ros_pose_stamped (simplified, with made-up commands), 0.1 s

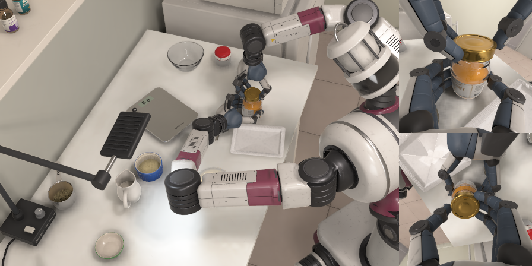R 649 104 110, 0 0 -100, 91 40 -1, 52, tips 0 -36 144, 23 25 146, 0 34 146, -23 26 147. L 653 113 41, 22 -94 -28, -97 -23 0, 61, tips 0 47 145, 23 -31 147, 0 -31 147, -23 -32 147. Camera -317 821 1379, 56 -29 -77, -53 -84 -7
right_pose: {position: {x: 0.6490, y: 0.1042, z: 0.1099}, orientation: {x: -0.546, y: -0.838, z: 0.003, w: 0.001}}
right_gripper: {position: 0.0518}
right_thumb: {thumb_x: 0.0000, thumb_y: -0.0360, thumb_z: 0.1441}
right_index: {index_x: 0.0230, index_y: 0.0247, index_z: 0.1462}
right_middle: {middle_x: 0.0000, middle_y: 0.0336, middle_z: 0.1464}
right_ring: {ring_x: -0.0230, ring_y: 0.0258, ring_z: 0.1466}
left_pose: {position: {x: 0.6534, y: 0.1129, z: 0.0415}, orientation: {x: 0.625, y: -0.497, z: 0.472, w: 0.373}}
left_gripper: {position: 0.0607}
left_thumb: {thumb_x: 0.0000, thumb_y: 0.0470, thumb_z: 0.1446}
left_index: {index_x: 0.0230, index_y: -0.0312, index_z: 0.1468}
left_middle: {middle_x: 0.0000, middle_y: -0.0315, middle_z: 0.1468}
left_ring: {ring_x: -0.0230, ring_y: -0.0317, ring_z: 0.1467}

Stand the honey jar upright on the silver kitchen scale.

right_pose: {position: {x: 0.6489, y: 0.1042, z: 0.1084}, orientation: {x: -0.488, y: -0.873, z: 0.003, w: 0.001}}
right_gripper: {position: 0.0373}
right_thumb: {thumb_x: 0.0000, thumb_y: -0.0018, thumb_z: 0.1320}
right_index: {index_x: 0.0230, index_y: 0.0060, index_z: 0.1402}
right_middle: {middle_x: 0.0000, middle_y: 0.0138, middle_z: 0.1423}
right_ring: {ring_x: -0.0230, ring_y: 0.0051, ring_z: 0.1405}
left_pose: {position: {x: 0.6536, y: 0.1125, z: 0.0415}, orientation: {x: 0.625, y: -0.497, z: 0.472, w: 0.373}}
left_gripper: {position: 0.0462}
left_thumb: {thumb_x: 0.0000, thumb_y: 0.0080, thumb_z: 0.1356}
left_index: {index_x: 0.0230, index_y: -0.0105, index_z: 0.1410}
left_middle: {middle_x: 0.0000, middle_y: -0.0108, middle_z: 0.1410}
left_ring: {ring_x: -0.0230, ring_y: -0.0110, ring_z: 0.1410}
